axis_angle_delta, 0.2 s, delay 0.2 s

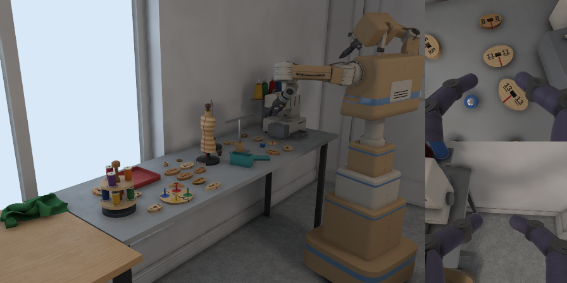R 488 -323 481, 68 18 -71, 26 -97 -1, 28, tips 0 -23 146, 0 22 147. L 463 337 180, 65 1 -76, 2 -100 1, 40, tips 0 29 146, 0 -28 147. Base. Camera -1174 1926 721, 78 -56 -30, -58 -81 0

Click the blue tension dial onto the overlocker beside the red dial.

right position: 0.0 0.0 0.0; gripper: 2.9; thumb: 0.0 0.0 0.1; index: 0.0 0.0 0.0
left position: -2.4 4.7 -8.8; rotation: 0.02 -0.30 0.95 9.1; thumb: 0.0 0.0 0.0; index: 0.0 0.0 0.0
base: 0.0 0.0 0.0
